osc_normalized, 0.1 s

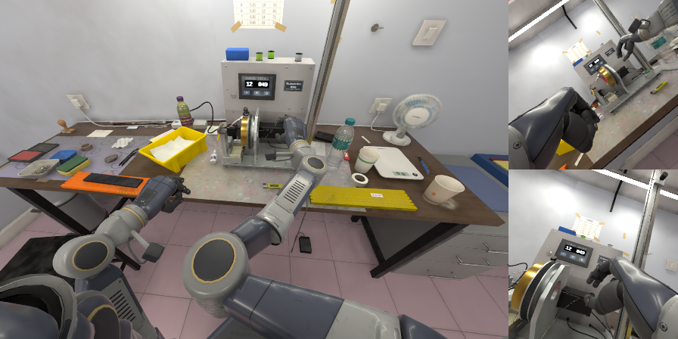R 661 -26 960, 78 36 -52, 58 -11 80, 20, tips 15 29 124, 24 64 126, 7 65 125, -10 40 66, -21 39 60. L 410 236 886, 64 -18 -74, -72 19 -67, 0, tips 21 -44 80, 18 -48 125, 6 -44 75, -10 -40 66, -22 -39 60. Base. Head 6 43. Camera 115 9 1271, 73 7 -68, 10 -100 0

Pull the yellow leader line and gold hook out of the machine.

[0.056, 0.037, -0.019, -0.067, -0.005, 0.075, 0.57, 0.000, 0.000, 0.000, 0.000, 0.000, 0.000, 0.000, 0.000, 0.000, 0.000, 0.000, 0.000, 0.000, 0.000, 0.000, 0.000, 0.000, 0.000, 0.000, 0.000, 0.000, 1.00, 0.000, 0.000, 0.000, 0.000, 0.000, 0.000, 0.000, 0.000, 0.000, 0.000, 0.000, 0.000, 0.000, 0.000, 0.000, 0.000, 0.000, 0.000, 0.000, 0.000]
